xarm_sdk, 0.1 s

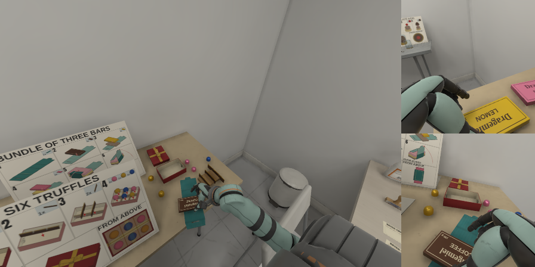R 369 -212 67, 18 47 -87, 94 -35 1, 47, tips 12 -2 105, 13 80 106, 5 36 62. L 344 433 48, 60 5 -80, 8 -100 0, 49, tips 13 4 105, 13 -78 107, 5 -37 63. Base. Camera 117 -49 617, 67 -47 -58, -54 -84 5
right.set_servo_cartesian([369.4, -212.2, 66.9, 179.6, -30.1, 69.8])
right.set_gripper_position(497)
right.move_thumb(12.4, -1.7, 104.7)
right.move_index(12.8, 79.8, 105.5)
right.move_middle(5.2, 36.3, 62.0)
left.set_servo_cartesian([344.5, 432.9, 48.3, -179.9, -37.2, 4.8])
left.set_gripper_position(513)
left.move_thumb(12.9, 3.8, 104.6)
left.move_index(13.1, -78.4, 106.8)
left.move_middle(5.3, -36.6, 62.8)
base.move(0.0, 0.0, 0.0)

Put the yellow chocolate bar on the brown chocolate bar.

right.set_servo_cartesian([369.6, -212.2, 66.8, 179.6, -30.1, 69.8])
right.set_gripper_position(499)
right.move_thumb(12.4, -2.2, 104.6)
right.move_index(12.7, 80.6, 105.5)
right.move_middle(5.2, 36.7, 61.9)
left.set_servo_cartesian([360.9, 433.7, 26.7, -179.9, -37.1, 5.3])
left.set_gripper_position(515)
left.move_index(13.1, -82.1, 105.1)
left.move_middle(5.8, -36.6, 62.0)
base.move(0.0, -0.1, 0.0)
